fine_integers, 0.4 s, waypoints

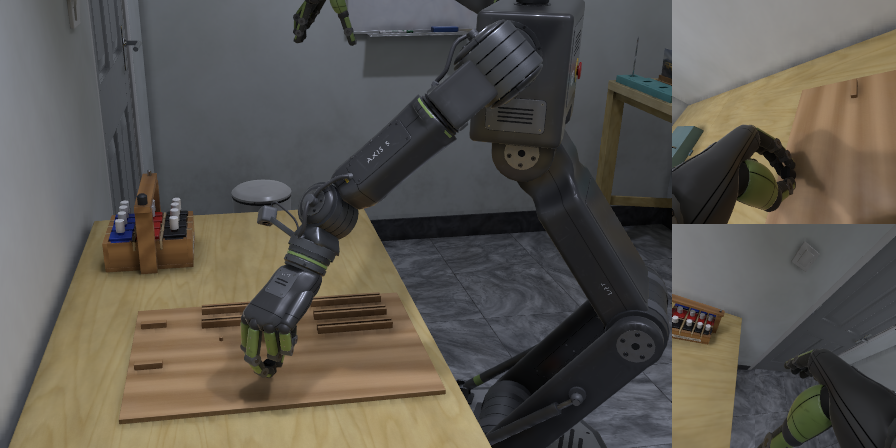R 424 52 386, 0 0 -100, 100 0 0, 96, tips 15 -12 123, 21 106 124, 4 106 125, -13 107 122, -28 104 102. L 240 719 48, 0 0 -100, -34 -94 0, 7, tips 14 -36 123, 24 -58 125, 6 -59 125, -10 -40 60, -21 -40 55. Base. Camera -165 1526 611, 33 -87 -37, -93 -36 0
42356,5211,38574,22208,22208,-42,9600,1497,-1204,12306,2110,10566,12424,396,10633,12532,-1254,10669,12162,-2815,10437,10222,24028,71878,4796,30944,-5343,20,721,1424,-3599,12327,2447,-5781,12505,601,-5860,12507,-961,-4015,6046,-2069,-3967,5500,0,0,0

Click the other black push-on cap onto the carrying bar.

42402,5191,38554,22215,22215,-40,9600,1492,-1200,12307,2112,10562,12425,393,10631,12533,-1256,10666,12164,-2816,10434,10224,30975,65517,7340,30945,-5699,-56,0,1798,-5978,11329,2137,-4476,11994,499,-4471,11810,-962,-4067,5785,-2071,-3960,5267,5,-6,-2
